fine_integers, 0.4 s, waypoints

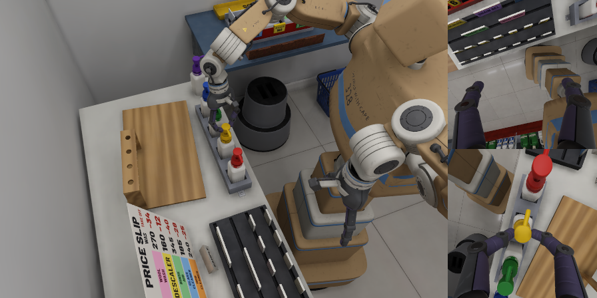R 459 -98 1040, -13 21 -97, 88 48 -1, 22, tips 0 -19 145, 0 20 146. L 248 290 1205, 0 0 -100, 0 -100 0, 126, tips 0 75 146, 0 -74 147. Base. Camera 523 564 1876, -5 -56 -83, -100 8 0
45938,-9811,104041,-14873,-25105,-1758,2187,0,-1889,14515,0,1959,14602,24808,29050,120536,31405,5,-3,12610,0,7455,14602,0,-7401,14657,0,0,0

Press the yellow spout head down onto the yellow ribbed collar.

46154,-9629,103641,-14271,-25106,-1384,725,0,984,13012,0,-2361,11900,24841,29070,120578,31403,15,15,12610,0,7455,14602,0,-7401,14657,0,18,-8
